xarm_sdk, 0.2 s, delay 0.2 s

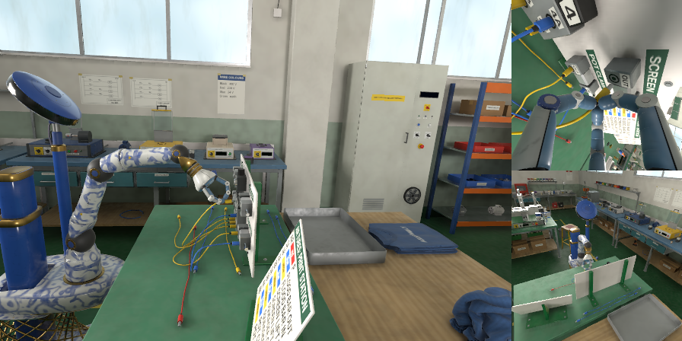R 662 -172 241, 69 -31 -65, 28 -72 64, 5, tips 0 -10 133, 10 6 131, -8 6 133. Base. Camera 631 -1290 647, 12 96 -24, 99 -12 4
arm.set_servo_cartesian([661.8, -172.1, 241.1, 135.7, -24.3, 43.3])
arm.set_gripper_position(30)
arm.move_thumb(0.0, -9.6, 132.6)
arm.move_index(10.1, 5.8, 130.7)
arm.move_middle(-8.2, 6.3, 133.2)
base.move(0.0, 0.0, 0.0)

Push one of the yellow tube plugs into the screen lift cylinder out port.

arm.set_servo_cartesian([676.2, -172.2, 239.8, 138.7, -21.3, 44.1])
arm.set_gripper_position(0)
arm.move_thumb(0.0, -6.8, 130.7)
arm.move_index(9.9, 5.7, 130.3)
arm.move_middle(-5.1, 3.2, 130.9)
base.move(0.1, 0.0, 0.0)
